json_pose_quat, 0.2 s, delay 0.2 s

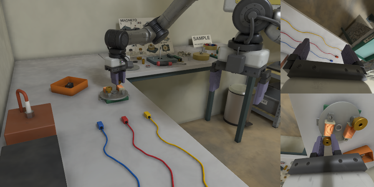R 367 -436 64, 0 0 -100, 100 -9 0, 23. L 443 68 190, 0 0 -100, 0 100 0, 94. Base. Camera 958 225 396, -68 -61 -41, -67 74 1
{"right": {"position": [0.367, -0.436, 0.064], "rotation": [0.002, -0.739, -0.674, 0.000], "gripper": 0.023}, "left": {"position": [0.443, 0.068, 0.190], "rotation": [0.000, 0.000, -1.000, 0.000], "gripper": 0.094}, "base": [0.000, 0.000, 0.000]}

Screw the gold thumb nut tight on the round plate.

{"right": {"position": [0.368, -0.436, 0.064], "rotation": [0.001, -0.962, -0.274, -0.001], "gripper": 0.000}, "left": {"position": [0.444, 0.067, 0.190]}}
